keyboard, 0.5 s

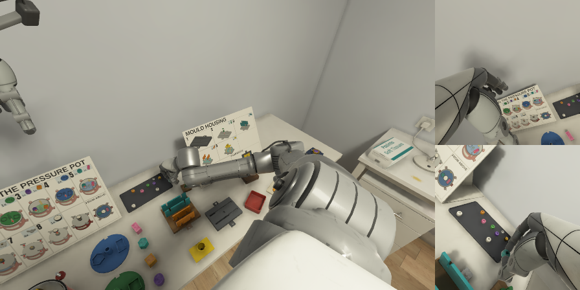R -209 694 544, -4 100 3, -82 -6 57, 2, tips 18 38 121, 19 64 123, 7 48 69, -11 46 61. L -372 198 313, 0 100 0, 78 0 -62, 104, tips 9 10 133, 25 -112 135, 6 -113 135, -11 -113 131. Base. Camera 802, 0 66 75, 100 0 0

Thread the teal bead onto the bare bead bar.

R> d115 r27 w6 e11 x2
